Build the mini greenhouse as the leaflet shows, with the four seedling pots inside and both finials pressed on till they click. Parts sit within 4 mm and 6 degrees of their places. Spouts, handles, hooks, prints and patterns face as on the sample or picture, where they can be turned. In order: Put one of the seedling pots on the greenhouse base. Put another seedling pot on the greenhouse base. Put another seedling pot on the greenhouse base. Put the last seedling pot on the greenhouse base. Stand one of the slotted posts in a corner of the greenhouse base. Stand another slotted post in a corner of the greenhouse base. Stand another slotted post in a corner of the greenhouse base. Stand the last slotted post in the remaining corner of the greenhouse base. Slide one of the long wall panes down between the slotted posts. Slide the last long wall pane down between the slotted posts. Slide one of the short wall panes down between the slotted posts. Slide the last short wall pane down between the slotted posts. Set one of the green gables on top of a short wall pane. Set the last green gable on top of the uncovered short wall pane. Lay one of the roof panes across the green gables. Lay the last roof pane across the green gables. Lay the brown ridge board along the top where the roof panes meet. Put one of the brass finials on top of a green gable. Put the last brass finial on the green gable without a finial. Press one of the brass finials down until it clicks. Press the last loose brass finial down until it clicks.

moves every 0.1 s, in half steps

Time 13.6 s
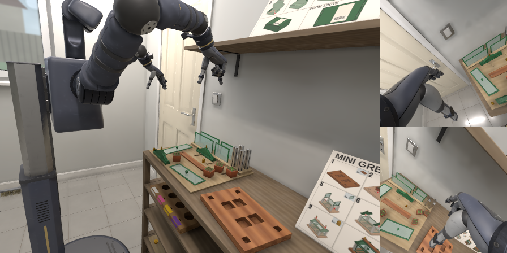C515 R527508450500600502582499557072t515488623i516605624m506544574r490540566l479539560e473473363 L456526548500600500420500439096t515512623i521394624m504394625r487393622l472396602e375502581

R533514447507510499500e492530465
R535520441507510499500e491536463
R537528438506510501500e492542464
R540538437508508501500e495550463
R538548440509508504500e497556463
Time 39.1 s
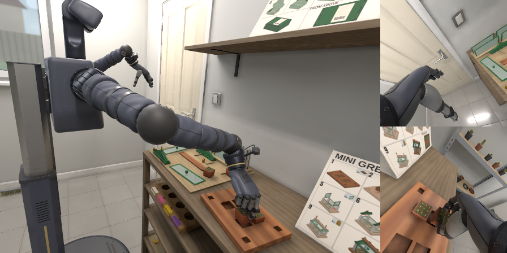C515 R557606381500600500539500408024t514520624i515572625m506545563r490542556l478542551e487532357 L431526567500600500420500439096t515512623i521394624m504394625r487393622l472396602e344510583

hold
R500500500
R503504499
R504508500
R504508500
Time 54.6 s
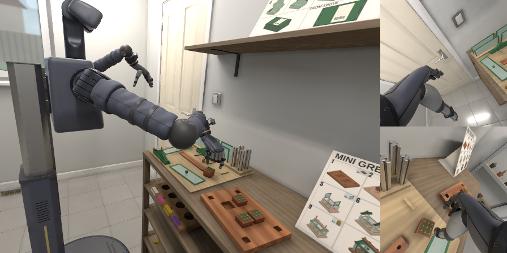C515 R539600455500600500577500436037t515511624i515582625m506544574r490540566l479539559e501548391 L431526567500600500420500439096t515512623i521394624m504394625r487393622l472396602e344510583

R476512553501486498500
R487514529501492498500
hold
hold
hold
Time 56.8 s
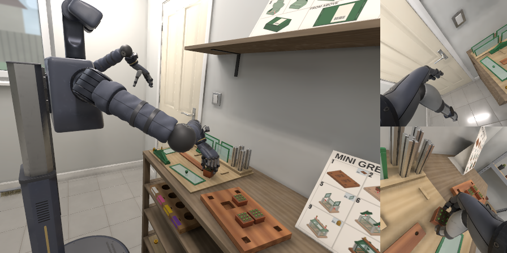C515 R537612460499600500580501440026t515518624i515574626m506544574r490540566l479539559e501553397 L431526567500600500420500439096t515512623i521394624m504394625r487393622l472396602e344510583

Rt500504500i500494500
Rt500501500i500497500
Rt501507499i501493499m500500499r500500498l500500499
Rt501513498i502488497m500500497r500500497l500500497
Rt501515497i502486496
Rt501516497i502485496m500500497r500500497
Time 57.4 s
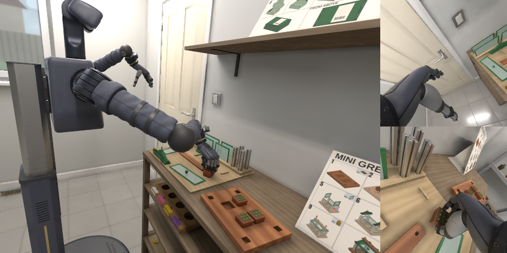C515 R537612460499600500580501440024t515519624i515571625m507544571r490540563l479539557e501553397 L431526567500600500420500439096t515512623i521394624m504394625r487393622l472396602e344510583

Rm500500497r500500497l501501498
Rm500500497l501501498
Rm500500497r500500497l501501498
R500496500m500500497r500500497l500500498
R501482498
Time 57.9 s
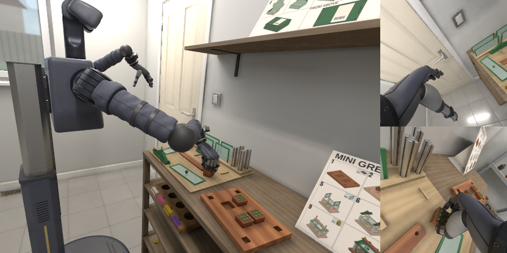C515 R537612460499600500580501440024t515519624i516571625m507544567r490540560l479540554e501553397 L431526567500600500420500439096t515512623i521394624m504394625r487393622l472396602e344510583

R501466492500502500500m500500497r500501497l500500498
R505460469500508500500
R510460445500514500500
R514468425500520500500t502516497m500501498r499501499l500501499
R519480410500522500500
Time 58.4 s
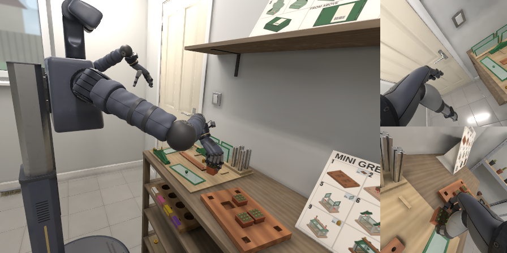C515 R540602447499600500572501431024t515519624i516572625m507545563r490541557l479541552e501548389 L431526567500600500420500439096t515512623i521394624m504394625r487393622l472396602e344510583

R520490404500524500500e485474436
R520492404500524500500r500501499l500501499e483472440
R519492405499524502500e482470443
R519492405499524502500
R519492405500524500500
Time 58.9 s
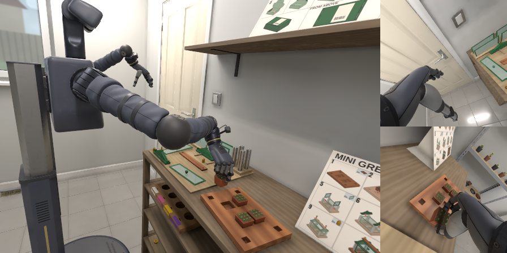C515 R545600420499600501555501416024t515519624i516572625m507545563r490542556l478542551e496541372 L431526567500600500420500439096t515512623i521394624m504394625r487393622l472396602e344510583

R519496405500524500500
R517506415500522500500
R514518431500518500500
R509528456500510500500
R504528477498504499500
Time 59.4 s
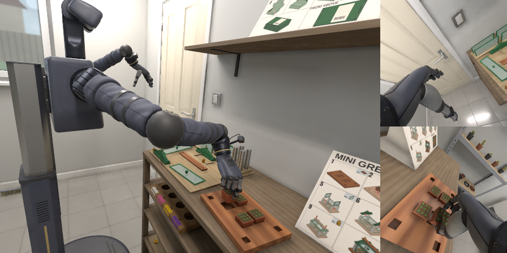C515 R549605402499600501541502409024t515519624i516572625m507545563r490542556l478542551e491536363 L431526567500600500420500439096t515512623i521394624m504394625r487393622l472396602e344510583

R501518494
hold
hold
hold
R498502499
R498506499
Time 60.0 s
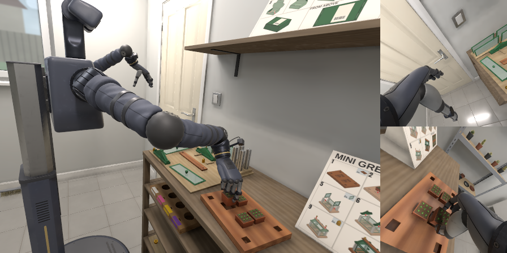C515 R549606402499600501541501409024t515519624i516572625m507545563r490542556l478542551e491537363 L431526567500600500420500439096t515512623i521394624m504394625r487393622l472396602e344510583

R498508499
R498510499
R498510499
R498510499
R500510500
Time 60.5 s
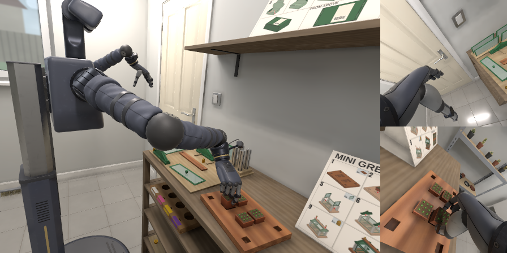C515 R548609402499600500541501409024t515519624i516572625m507545563r490542556l478542551e491538364 L431526567500600500420500439096t515512623i521394624m504394625r487393622l472396602e344510583

R500510500501502503500
R500508500
R501506503499502502500
R502506501
R500508500499500502500
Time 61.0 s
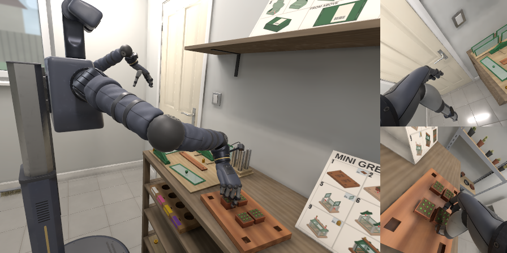C515 R549611402497600500539501408024t515519624i516572625m507545563r490542556l478542551e491540365 L431526567500600500420500439096t515512623i521394624m504394625r487393622l472396602e344510583

R500510500499500502500
R500510500
R500506500
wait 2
R500504500t501512498i501489498r500501500
Rt500504500i500496500r500501500
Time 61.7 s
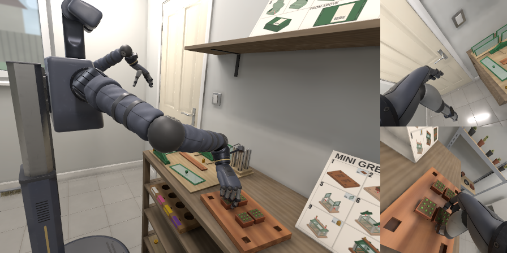C515 R549613402497600500539501408024t515519624i515572625m507545563r490543556l478542551e491540366 L431526567500600500420500439096t515512623i521394624m504394625r487393622l472396602e344510583

Rt500499500i500501500r500499500
Rt500498500i500502500r500499500
Rt500497500i500503500
Rt500496500i500504500
Rt500496500i500506500m500499505r500500503l500498504
Ri500507500m500499506r500499503l500499503
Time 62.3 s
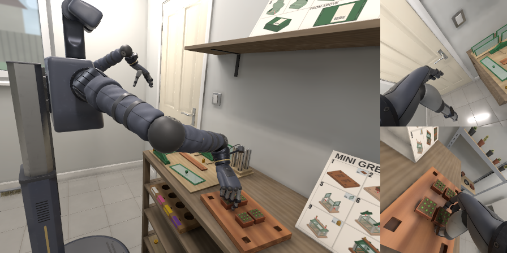C515 R549613402497600500539501408031t515515624i515577625m507545563r490542556l478542551e492541366 L431526567500600500420500439096t515512623i521394624m504394625r487393622l472396602e344510583

Ri500504500m500500506r500499507l501498506
Ri500501500m500500506l500499503
R500498500m500500505l500500503
R500480500m500499504r500500502l500500502
R502460505r500500502
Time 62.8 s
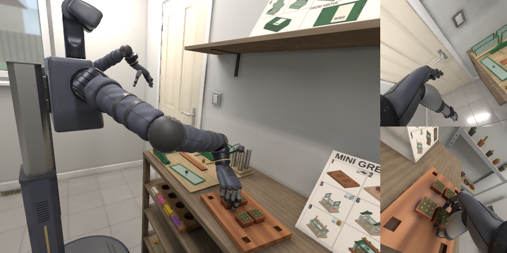C515 R549612402497600500539501408034t515513624i515580625m507544573r490541563l478540557e491540365 L431526567500600500420500439096t515512623i521394624m504394625r487393622l472396602e344510583

R510444526499500497500m500500501r500500502
R521440551501498494500r500500502l501500501
R530450575503494493500e527504543
R536460589504494491500l500500501e533510559
R538466594503494488500l500499501e533514568
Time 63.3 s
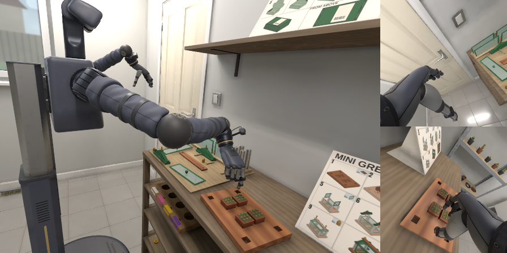C515 R554599415501600502542501409034t515513624i515580625m507544574r490541566l479540559e497540374 L431526567500600500420500439096t515512623i521394624m504394625r487393622l472396602e344510583

R538468594503496488500
R538468594505496489500
R538468594505494489500
R538468594503494488500
R538470594503494488500
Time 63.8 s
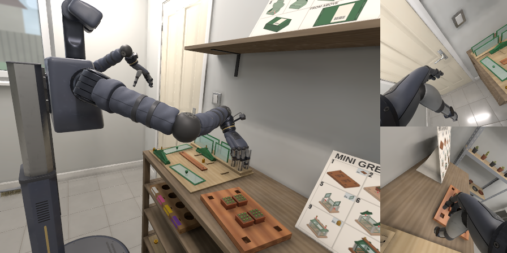C515 R565590441511599505546500411034t515513624i515580625m507544574r490541566l479539560e504543396 L431526567500600500420500439096t515512623i521394624m504394625r487393622l472396602e344510583

R537470594505494489500e515490584
R537470592505494489500e511482582
R536472589505494489500e506482584
R532478580505494489500e502484578
R524492559
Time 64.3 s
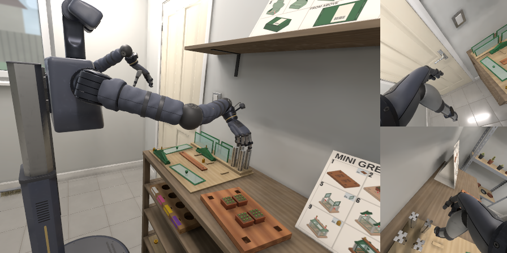C515 R577581469521597511551498414034t515513624i515580625m507544574r490541566l479539560e507539419 L431526567500600500420500439096t515512623i521394624m504394625r487393622l472396602e344510583

R515504535502498495500
R508506517
hold
hold
hold
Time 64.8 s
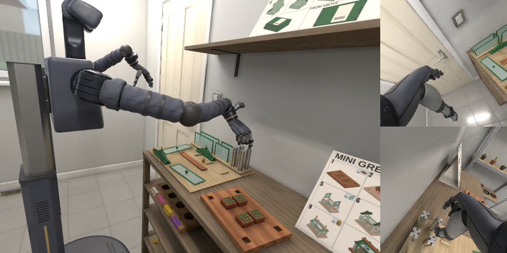C515 R579582473523597512552498414034t515513624i515580625m507544574r490541566l479539560e506539425 L431526567500600500420500439096t515512623i521394624m504394625r487393622l472396602e344510583

Rt500504500i500496500
Rt500512500i500488500
Rt500512500
Rt500504500i500496500
Rt500504499i500495499r500500499l500500499
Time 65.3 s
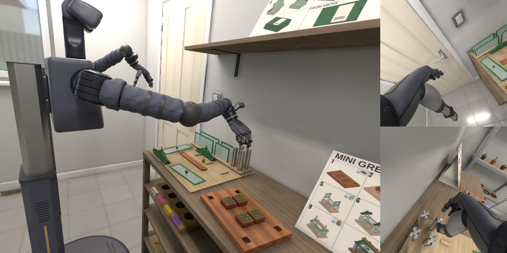C515 R579582474523597512552498414019t515523624i515570625m507544574r490541566l479539560e506539425 L431526567500600500420500439096t515512623i521394624m504394625r487393622l472396602e344510583

Rt500501500i500497500r500499500l501500500
Rt500502500
Rt501507499i501493499m500500498r500500498l500501499
Rt500501500i500499500m500500501r499500500l500501500
Rt500506499i500494499m500500499r500500499l500500499
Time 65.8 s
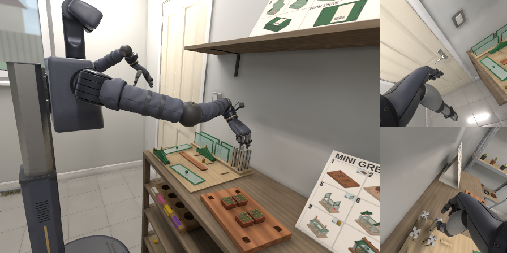C515 R579582474523597512552498414011t516528624i516564625m507544573r490540565l479539559e506539425 L431526567500600500420500439096t515512623i521394624m504394625r487393622l472396602e344510583

R500502500t499499501i499503501m500500501r500500501l500500501
R499514502
R499526502l500500501
R499534502t500499500
R500536500
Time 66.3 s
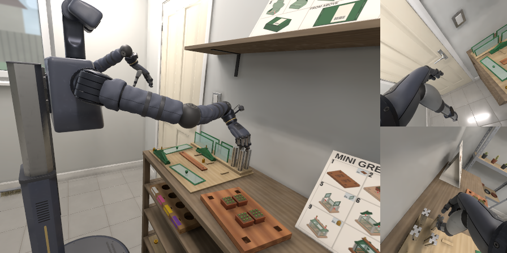C515 R579587474523597512552498414013t515527625i515567626m507544574r490540566l479539559e505541425 L431526567500600500420500439096t515512623i521394624m504394625r487393622l472396602e344510583

R498532499
R498524499
R500514500
hold
hold
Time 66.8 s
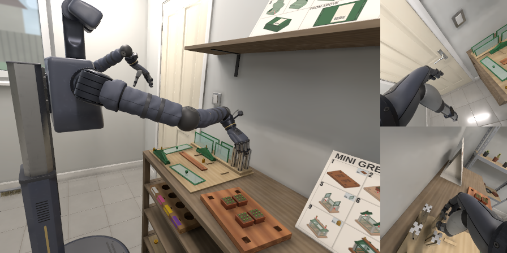C515 R579593474523597512552498414013t515527624i515567626m507544574r490540566l479539560e505543426 L431526567500600500420500439096t515512623i521394624m504394625r487393622l472396602e344510583

hold
Rt500505500i500494500
hold
Rt500505500i500494500
Rt500501500
Rt502514496i503485495m500500499r500500499l500500499
